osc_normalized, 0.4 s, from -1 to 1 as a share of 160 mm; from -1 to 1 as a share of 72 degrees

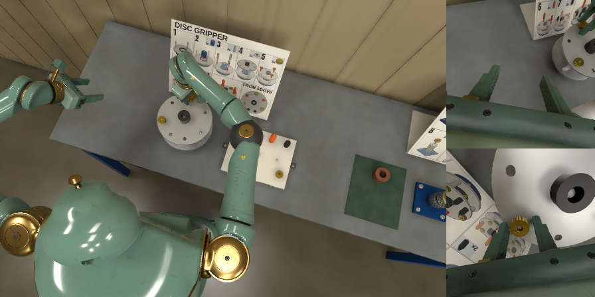R 575 -49 993, 0 0 -100, -82 57 0, 38. L 506 252 1109, 50 -41 -76, -63 -78 0, 66. Base. Camera 106 -219 2007, 28 3 -96, 13 -99 1

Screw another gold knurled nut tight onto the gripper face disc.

[-0.001, 0.001, -0.001, -0.006, 0.004, 0.659, 0.30, 0.000, 0.000, 0.000, 0.000, 0.000, 0.000, -0.19, 0.000, 0.000, 0.000]
